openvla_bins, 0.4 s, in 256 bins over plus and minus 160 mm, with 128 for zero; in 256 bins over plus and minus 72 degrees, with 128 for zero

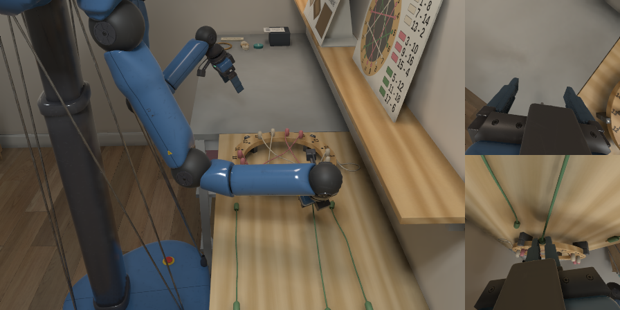R 214 118 1219, 3 29 96, -94 35 -8, 14. L 1 -272 1704, 42 61 67, 47 48 -73, 94. Base. Camera 1578, -2 -85 -53

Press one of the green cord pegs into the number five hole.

120 98 129 101 118 83 0 128 128 128 128 128 128 255 128 128 128
